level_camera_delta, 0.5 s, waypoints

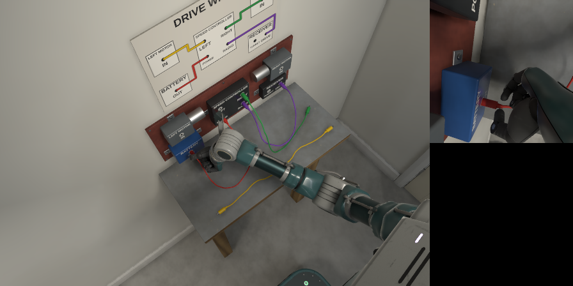R -186 1009 456, -89 45 -1, 44 87 25, 7, tips 17 31 107, 18 62 108, 6 44 71, -10 40 63, -21 39 57. Base. Camera 1112, -10 89 45, 99 12 0

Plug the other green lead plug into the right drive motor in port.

R672457508513476483505t500497500i499504500m500500504r500500502l500500502 B500500500
